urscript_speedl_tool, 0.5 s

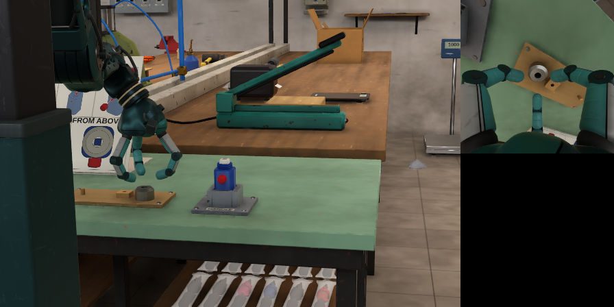R -177 345 1449, 0 100 0, -98 0 21, 48, tips 0 -32 136, 28 16 137, -28 16 136. Base. Camera 393, 0 20 98, 100 2 0

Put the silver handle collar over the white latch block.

speedl(in_tool([0.005, 0.001, 0.063, -0.01, 0.00, 0.01]), a=5)
rq_move(172)
set_thumb([0.000, 0.000, 0.000])
set_index([0.000, 0.000, 0.000])
set_middle([0.000, 0.000, 0.000])
set_base([0.000, 0.000, 0.000])
